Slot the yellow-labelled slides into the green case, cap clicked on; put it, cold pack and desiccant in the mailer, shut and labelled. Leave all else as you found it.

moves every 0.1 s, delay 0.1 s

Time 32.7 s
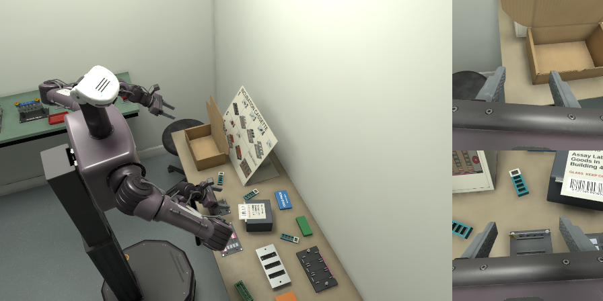C548 R495827471572565526534500406088e488764392 L432799581576564510513500401061e312736543

R499499497
hold
hold
hold
R502506500
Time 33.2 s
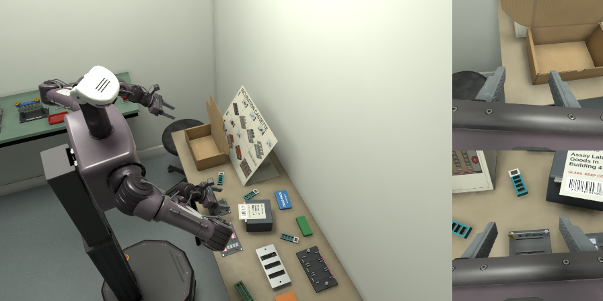C548 R495827470572565526534500406088e488764392 L432799581576564510513500401061e312736543

R504512500500500499496
R503516498
R501517499501500500500
R499515499
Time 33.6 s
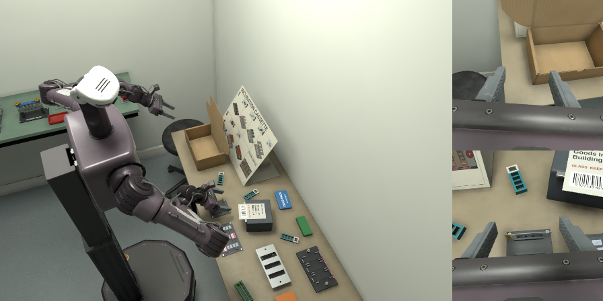C548 R497833471572564526534500406088e485767388 L432799581576564510513500401061e312736543

R499510499
R499505499
hold
hold
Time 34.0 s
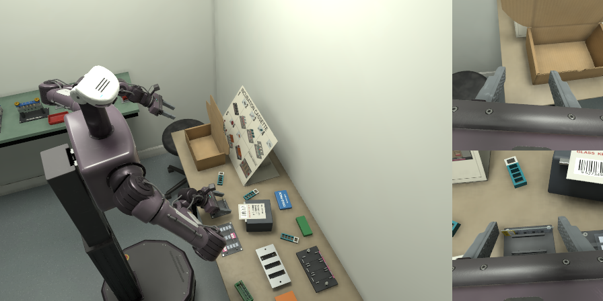C548 R497837471572564526534500406084e483770386 L432799581576564510513500401061e312736543

R499499499500500500496
hold
hold
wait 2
R499500498500500500496
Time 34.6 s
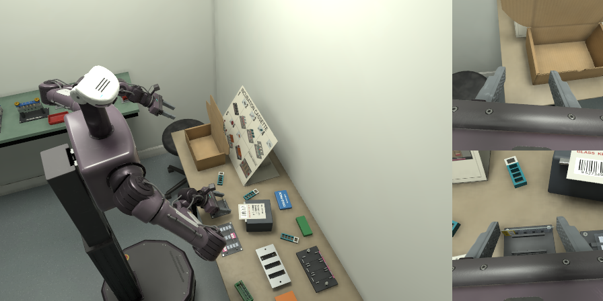C548 R497837471572564526534500406080e483770386 L432799581576564510513500401061e312736543

hold
R500499499500500500496
R500499499
hold
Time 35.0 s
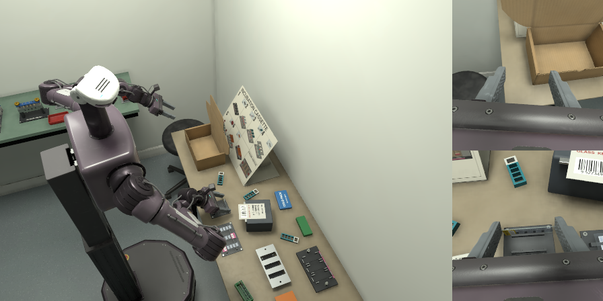C548 R497837471572564526534500406075e482770386 L432799581576564510513500401061e312736543

hold
hold
R499488499
R500477497
R502473487
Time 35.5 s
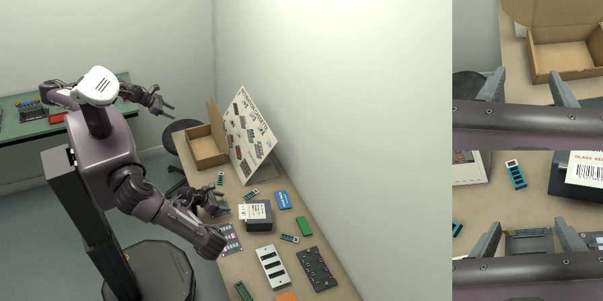C548 R497834471572564526534500406075e483769386 L432799581576564510513500401061e312736543

R503475475500499499500
R506481462500498499500
R508487452500497500500
R508490448501497500500
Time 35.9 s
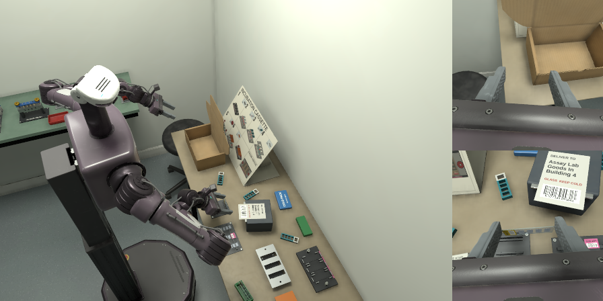C548 R499824458572564527536499407075e486760378 L432799581576564510513500401061e312736543

R507491448501497500500
R507493449500497500500
R507495449500497500500
R508496448500497500500
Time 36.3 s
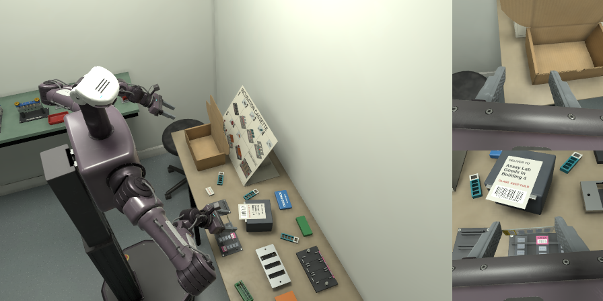C548 R503821436570564531540500408075e476743350 L432799581576564510513500401061e312736543

R508498448500497500500
R508500448500497500500
R509503447500497500500
R509504448500497500500
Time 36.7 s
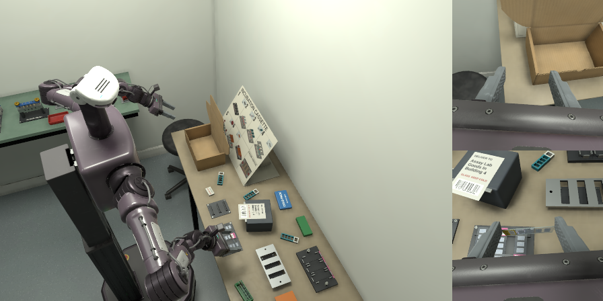C548 R506820413569564534545500410075e459724335 L432799581576564510513500401061e312736543

R509506449500497500500e475478492
R508508449500497500500e480485495
R508508449500497500500
R507508452500497500500
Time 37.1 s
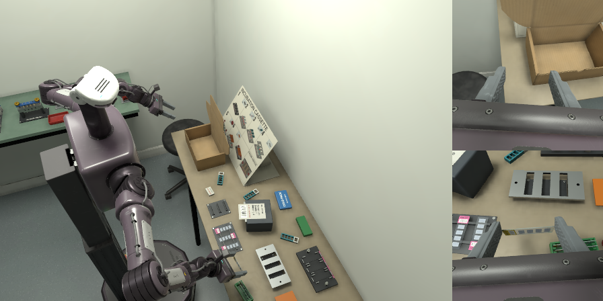C548 R510824391567564538549500413075e448714332 L432799581576564510513500401061e312736544

R506508457500498499500
R505506467500498499500
R503503478
R501501489499500500500
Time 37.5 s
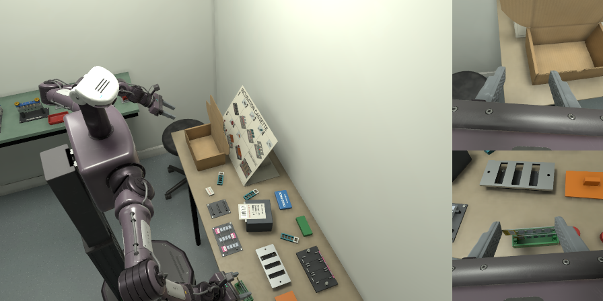C548 R513827374566564540552500415075e446712332 L432799581576564510513500401061e312736544

hold
hold
hold
hold
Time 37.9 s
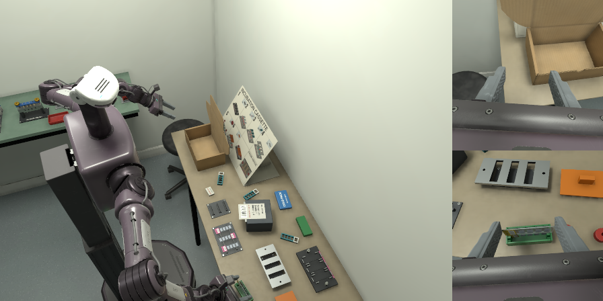C548 R513827372566564540552500414075e446712332 L432799581576564510513500401061e312736544

R500499501
hold
hold
hold
R498506500504500502500
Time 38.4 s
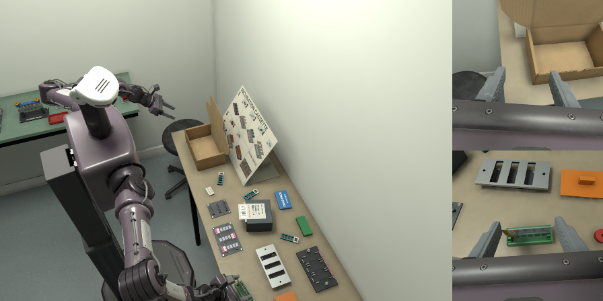C548 R513827372566564540552500414075e446712332 L432799581576564510513500401061e312736544

R497512499507499504500
R498513499505499503500
R499511499502500502500
R499506499
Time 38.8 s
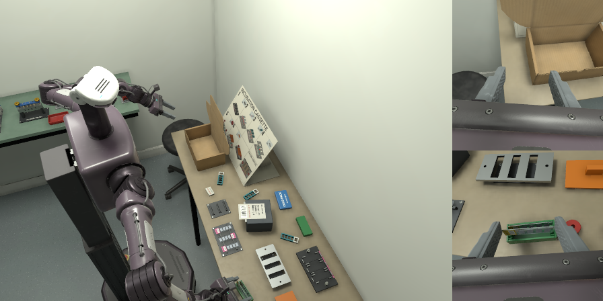C548 R513832372563564545552508415075e449715332 L432799581576564510513500401061e312736544

R499502499499500500500
R498502499496500497500
R498503501494500496500
R498502501495500497500
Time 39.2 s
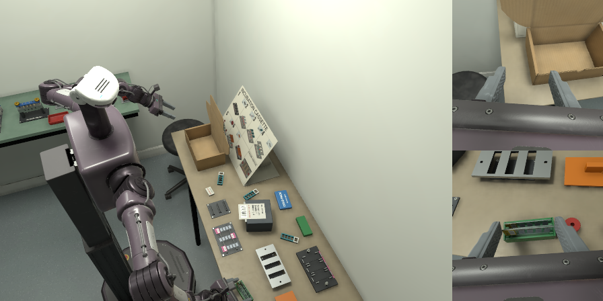C548 R513834372564564542552504415075e451716332 L432799581576564510513500401061e312736544

hold
hold
R499505500
R499509500500500500513
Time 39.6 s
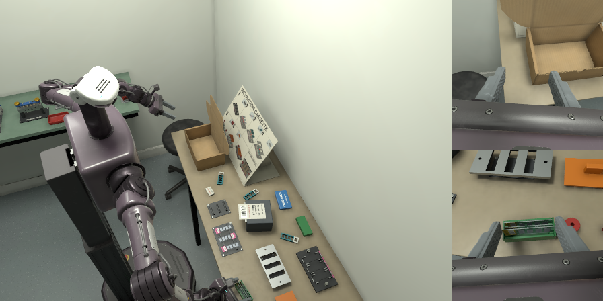C548 R513834372565564540552500415075e451717333 L432799581576564510513500401061e312736544

R499507500
hold
hold
hold
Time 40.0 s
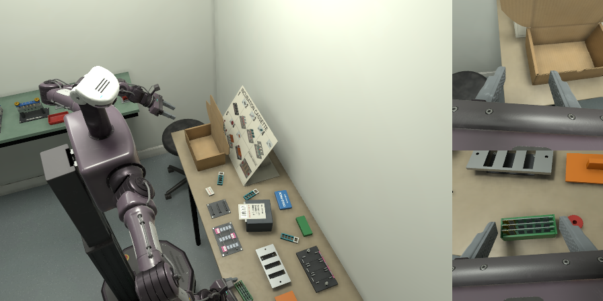C548 R513837372565564540552500415088e454719333 L432799581576564510513500401061e312736544

hold
hold
hold
R500489501
R502478503500500500503
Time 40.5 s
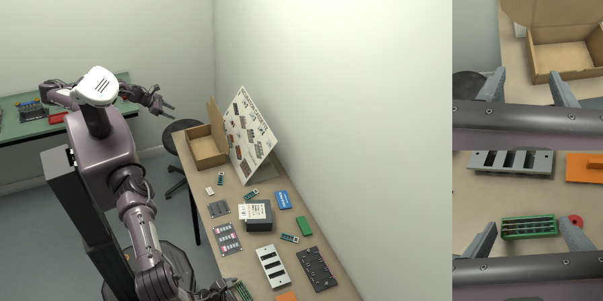C548 R513836373565565540552500415088e454719333 L432799581576564510513500401061e312736544

R512477513500502501500
R522482525499503502505
R530487532499503503500
R533491535499504503503
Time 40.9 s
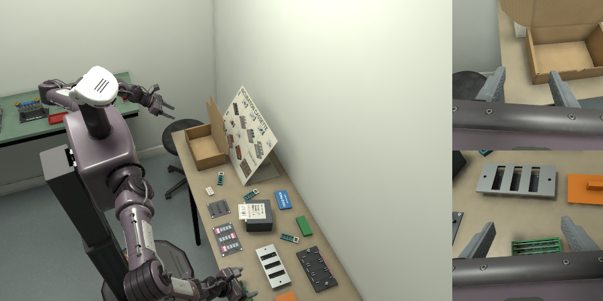C548 R520828380565566538550501413093e449714332 L431799581576564510513500401061e312736544

R533493535498504503500
R533493535498504503503
R533493535499504503500
R532495536499504503500
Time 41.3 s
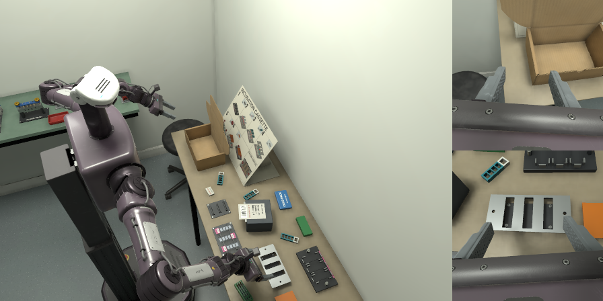C548 R535825396564570532544501410099e455719334 L432799581576564510513500401061e312736544

R533497535498505503500
R533499536498505503504
R533501536499504503500
R533503535499504504500e536518531
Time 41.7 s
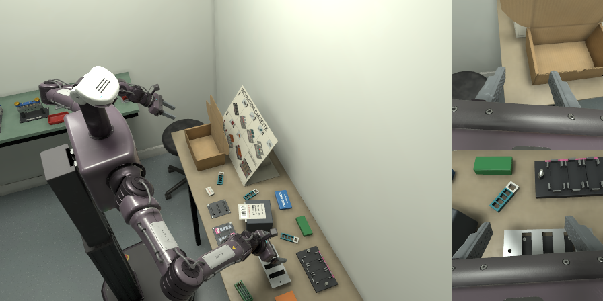C548 R550824412562574526538501407103e467729341 L432799581576564510513500401061e312736543

R532504535499504504500
R533505535498504503503
R531509534498504503500
R532508535499504503500
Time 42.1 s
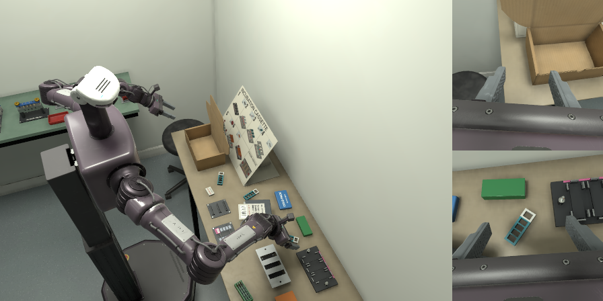C548 R564827425560577522533501406106e482736355 L432799581576564510513500401061e312736543

R530508533499504503500
R526506529499504502500
R519505521499503501500
R512502514
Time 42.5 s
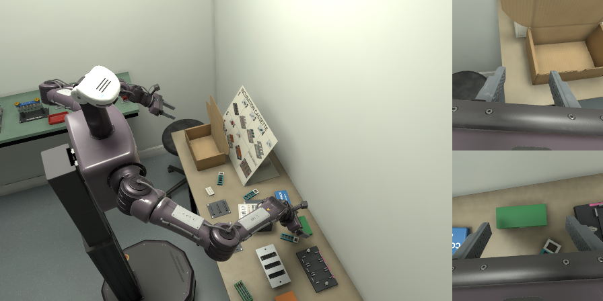C548 R578831441557580516526501404106e493743374 L432799581576564510513500401061e312736543

R505500506
R501499500500500500500
hold
hold
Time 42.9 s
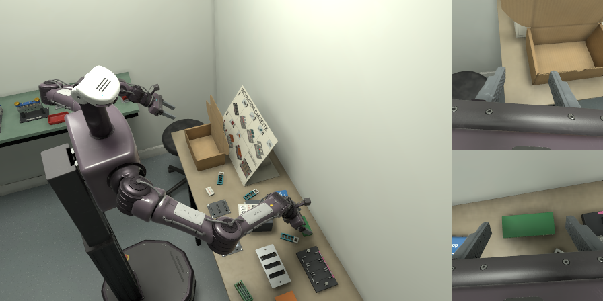C548 R581831444557581516526500403106e495744380 L432799581576564510513500401061e312736543

hold
hold
R503506501
R506513503499500501493
R505518502
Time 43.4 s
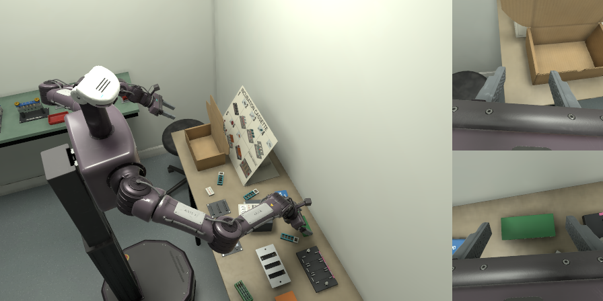C548 R582833444557581515526500403106e495745382 L432799581576564510513500401061e312736543

R502519501500500500500
R500516499
R499511499
R499506499
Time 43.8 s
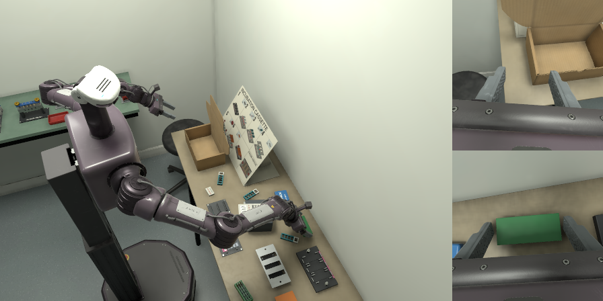C548 R583841445557581515526500403099e495749387 L432799581576564510513500401061e312736543

hold
hold
R499499499500500500479
hold
hold
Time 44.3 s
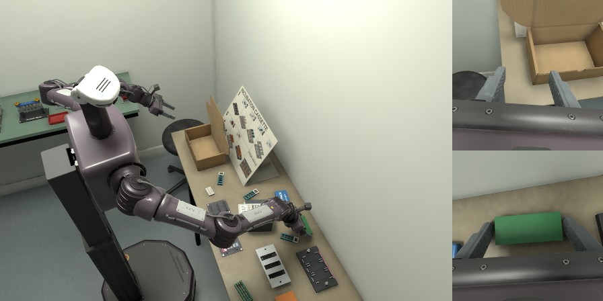C548 R583842445556581515526500403099e495749388 L432799581576564510513500401061e312736543

hold
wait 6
R499499498
hold
hold
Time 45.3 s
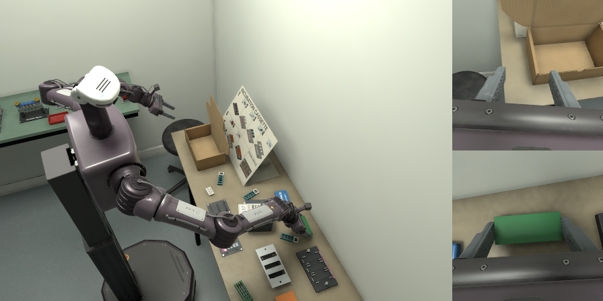C548 R583842445557581515526500403091e495749388 L432799581576564510513500401061e312736543

hold
R499487499
R497476498
R490470491500499500500
R481472481500498500500
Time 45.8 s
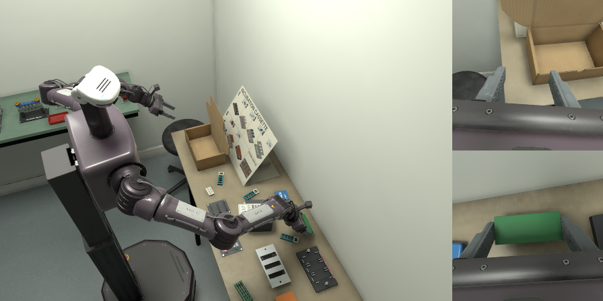C548 R583839444557581515526500403091e495747385 L432799581576564510513500401061e312736543

R472479471501497500500
R465488465500496500500
R463492463500496500500
R463492464500496500500
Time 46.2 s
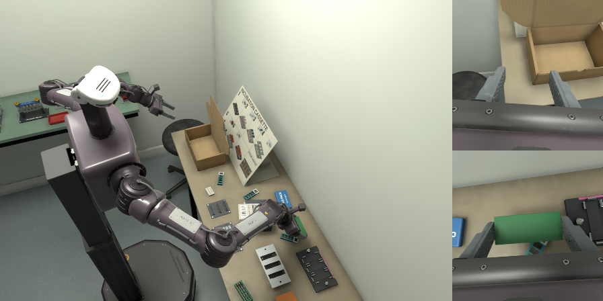C548 R574828435556581517529500404091e489740366 L432799581576564510513500401061e312736543

R463493464500496500500
R463494464500496501500
R463495464500497501500
R463496464500496500500
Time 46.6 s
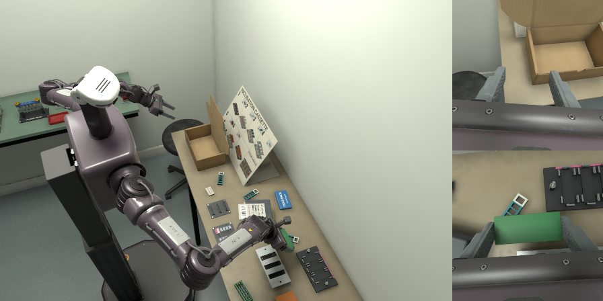C548 R557825419555581520535499406091e477733348 L432799581576564510513500401061e312736543

R463498464501496500500
R463500463501496500500
R463501464500496500500
R463503464500496500500e466481484
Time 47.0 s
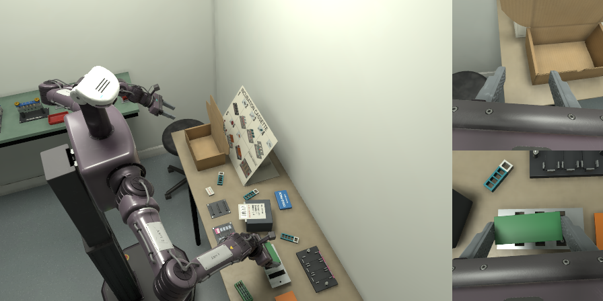C548 R539824402554581524541500409091e461724337 L432799581576564510513500401061e312736543

R463505464500496500500
R463506464500496500500
R463507464500496500500
R464507465500497500500
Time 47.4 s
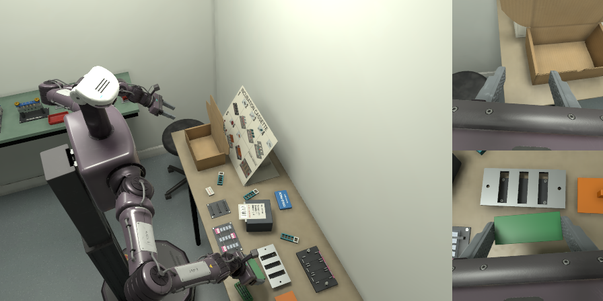C548 R525825388552581527545500411091e447715331 L432799581576564510513500401061e312736543

R466507466500497500500
R468506469500497500500e484488499
R476505476500497500500
R484503484
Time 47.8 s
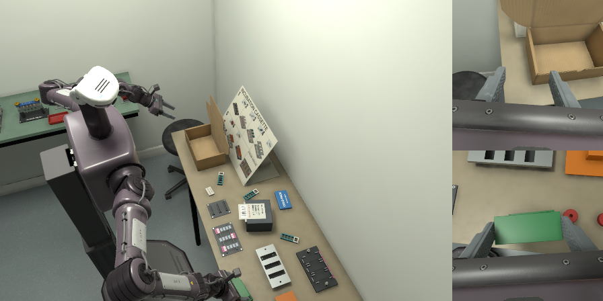C548 R508829371551581529550500414091e439708331 L432799581576564510513500401061e312736544

R491502492
hold
hold
hold
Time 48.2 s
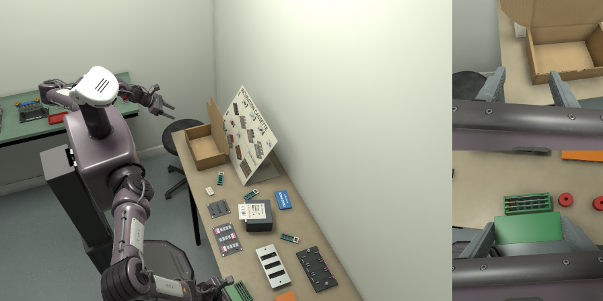C548 R504830367550581530552500414091e438706331 L432799581576564510513500401061e312736544

hold
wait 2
R499500501
hold
hold
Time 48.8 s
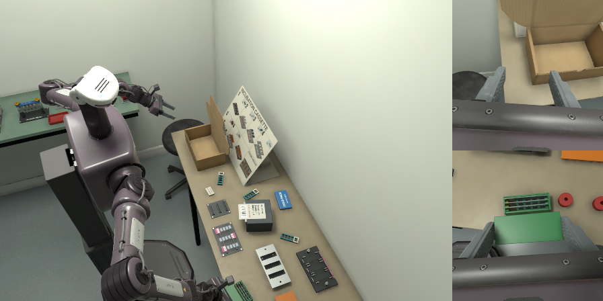C548 R504830367550581530552500414091e438706331 L432799581576564510513500401061e312736544

hold
R509500505
R519501511
R523503514
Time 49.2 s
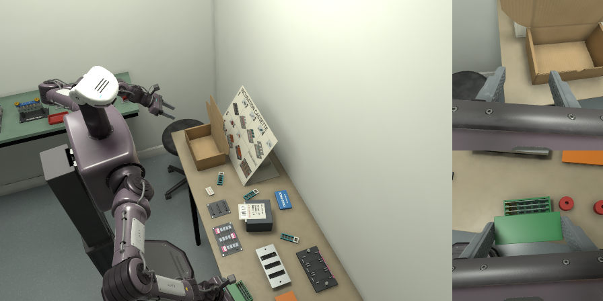C548 R507830369550581530552500414091e439707331 L432799581576564510513500401061e312736544

R522505514500499499500
R515509509
R504512503
R499512499
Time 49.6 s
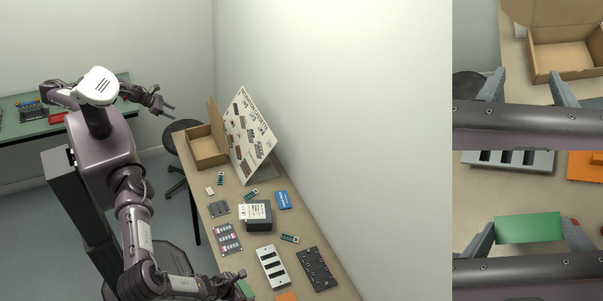C548 R515834374550581531552500415091e445712331 L432799581576564510513500401061e312736544

R498510499
R499509500
R499509500
R499510499
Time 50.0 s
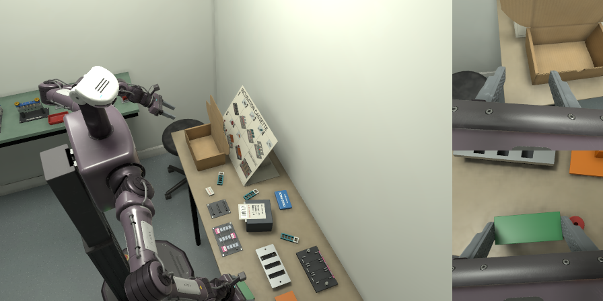C548 R515838373551580531552500415091e449715332 L432799581576564510513500401061e312736543

R498512499500500501500
R499512499
hold
hold
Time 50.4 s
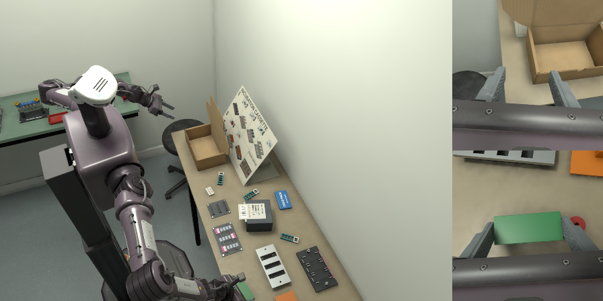C548 R515839374552579532552500415091e451717332 L431799581576564510513500401061e312736544

hold
R498509499
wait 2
R498504499e502500500 L501494499e500497500
R498496499e502492500 L501486499e500489500
R498486499e500483500 L501479499e500482500
